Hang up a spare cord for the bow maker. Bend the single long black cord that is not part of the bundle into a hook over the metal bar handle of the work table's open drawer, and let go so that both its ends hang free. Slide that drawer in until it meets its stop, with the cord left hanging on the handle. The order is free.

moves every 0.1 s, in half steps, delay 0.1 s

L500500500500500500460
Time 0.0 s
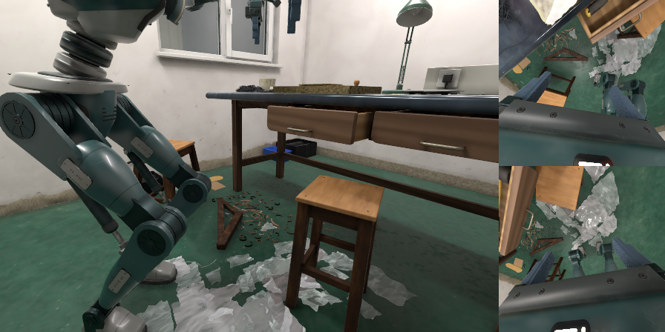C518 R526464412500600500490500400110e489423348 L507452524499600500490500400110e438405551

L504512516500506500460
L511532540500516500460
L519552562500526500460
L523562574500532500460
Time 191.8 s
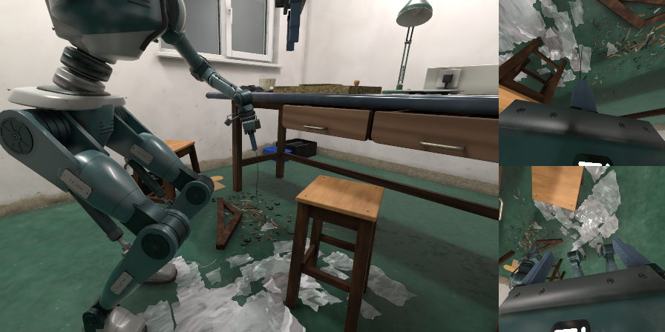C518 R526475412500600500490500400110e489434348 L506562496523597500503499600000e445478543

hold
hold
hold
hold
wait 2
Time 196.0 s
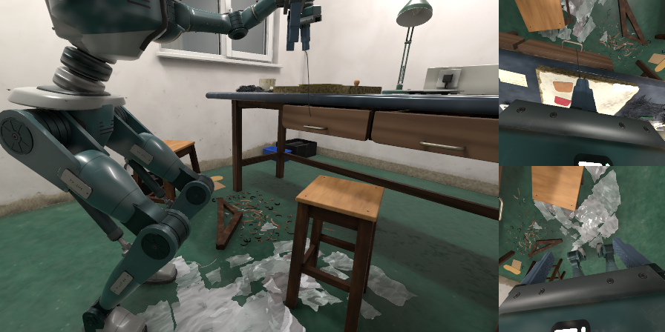C518 R526475412500600500490500400110e489434348 L555465492516598514438499578000e487437525

L528504472e516492472
L522504478498498498500
L514504486
L508502494500500500500
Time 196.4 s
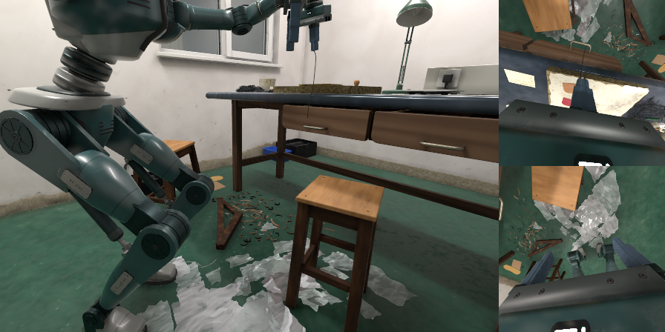C518 R526475412500600500490500400110e489434348 L561466487516598514437500578000e492434518

hold
hold
hold
hold
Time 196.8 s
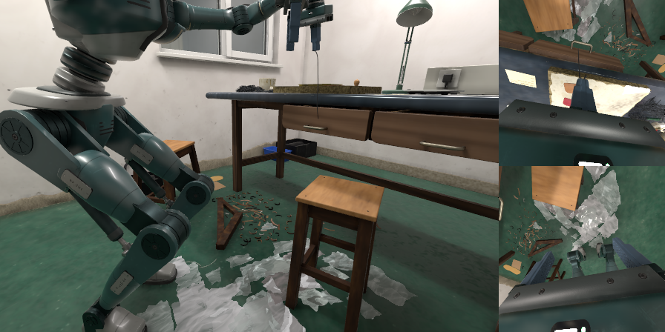C518 R526475412500600500490500400110e489434348 L561466486516598514437499578000e492434517

hold
hold
hold
hold
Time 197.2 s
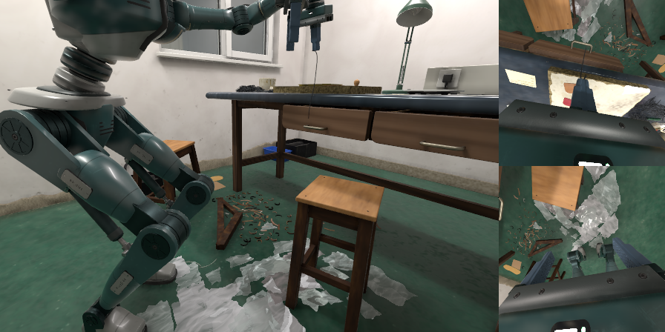C518 R526475412500600500490500400110e489434348 L561466486516598514437499578000e492434517

hold
hold
hold
hold
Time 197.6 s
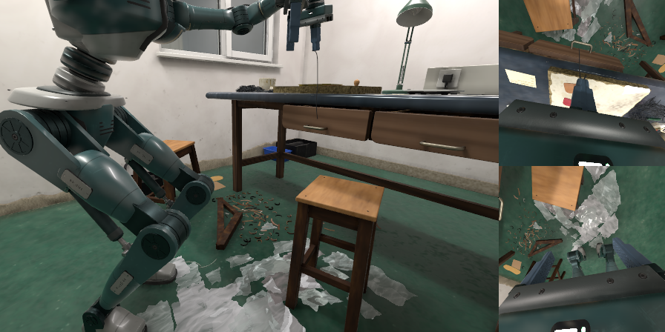C518 R526475412500600500490500400110e489434348 L561466486516598514437499578000e492434517

hold
hold
hold
hold
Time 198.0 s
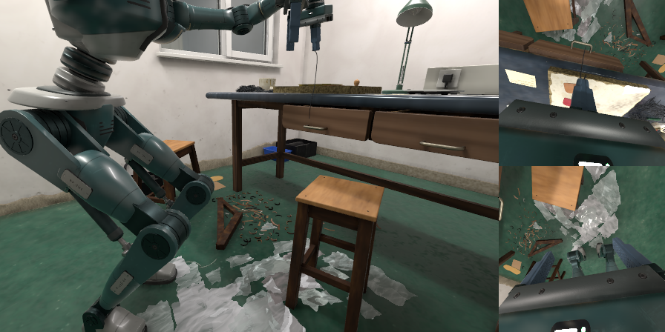C518 R526475412500600500490500400110e489434348 L561466486516598514437499578000e492434517

hold
hold
hold
hold
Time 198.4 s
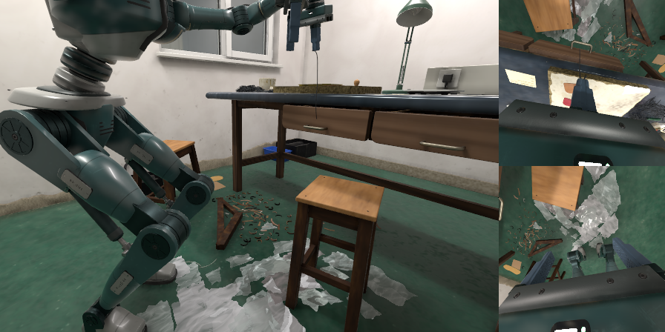C518 R526475412500600500490500400110e489434348 L561466486516598514437499578000e492434517

hold
hold
hold
hold
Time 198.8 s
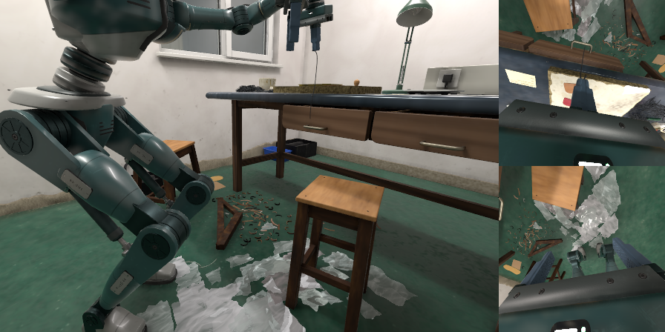C518 R526475412500600500490500400110e489434348 L561466486516598514437499578000e492434517

hold
hold
hold
hold
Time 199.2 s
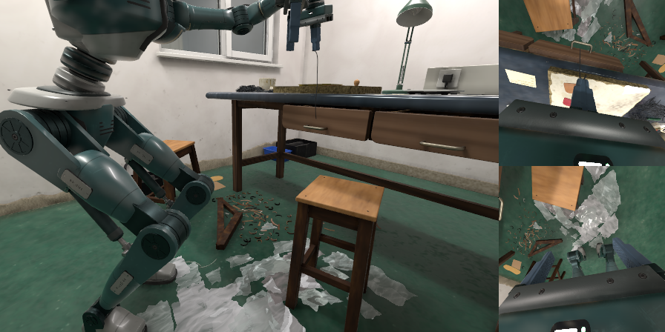C518 R526475412500600500490500400110e489434348 L561466486516598514437499578000e492434517

hold
hold
hold
hold
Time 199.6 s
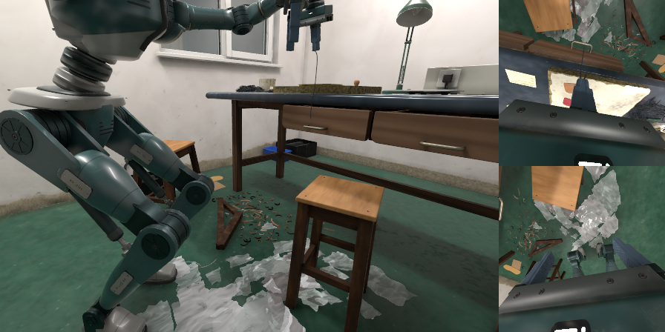C518 R526475412500600500490500400110e489434348 L561466486516598514437499578000e492434517

hold
hold
hold
hold
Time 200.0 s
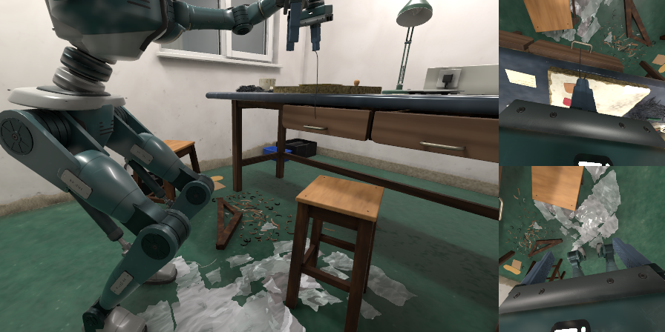C518 R526475412500600500490500400110e489434348 L561466486516598514437499578000e492434517

hold
hold
hold
hold
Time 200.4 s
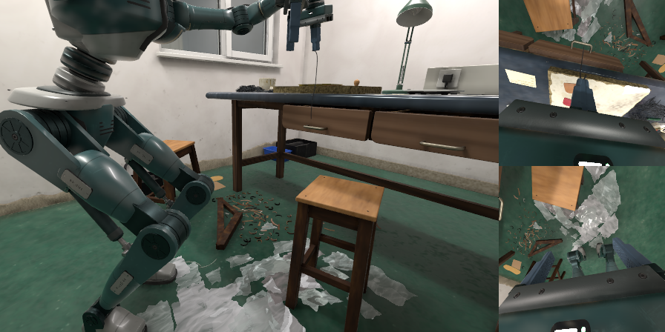C518 R526475412500600500490500400110e489434348 L561466486516598514437499578000e492434517

hold
hold
hold
hold
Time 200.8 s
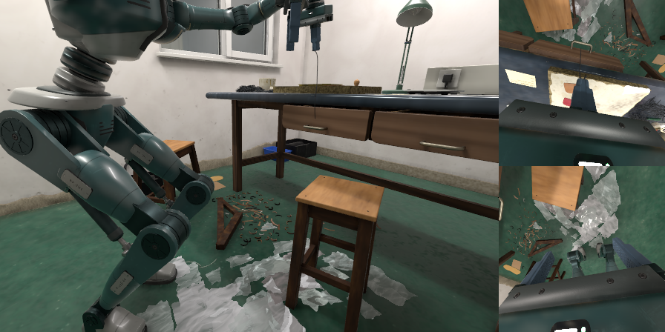C518 R526475412500600500490500400110e489434348 L561466486516598514437499578000e492434517

hold
hold
hold
hold
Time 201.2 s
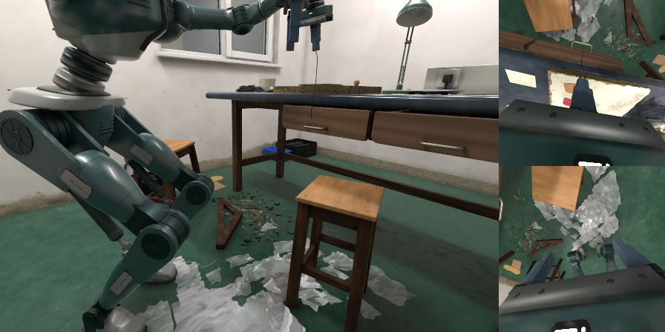C518 R526475412500600500490500400110e489434348 L561466486516598514437499578000e492434517

hold
hold
hold
hold
